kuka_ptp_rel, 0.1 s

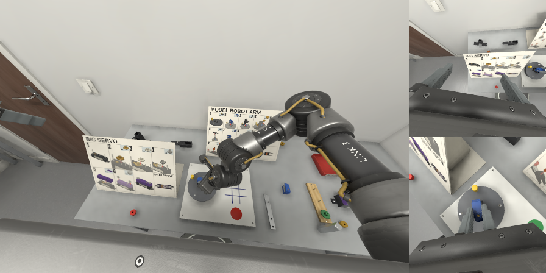R joints 85 3 -117 122 -49 -41 -42, 367 37 130, 24 40 -88, 86 -51 0, 19. L joints 33 131 -4 140 -58 21 -53, 334 469 522, 53 7 -84, -22 -95 -22, 110. Torso joints 836. Base. Head 5 50. Camera 127 6 727, 64 6 -77, 9 -100 0

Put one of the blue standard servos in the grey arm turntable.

R: PTP_REL {A1 -0.21, A2 0.25, A3 -0.06, A4 -0.10, A5 0.27, A6 -0.08, A7 -0.50}
R: GRIP(0.4)
L: PTP_REL {A1 -0.19, A2 0.10, A3 0.22, A4 0.07, A5 0.09, A6 0.00, A7 0.21}
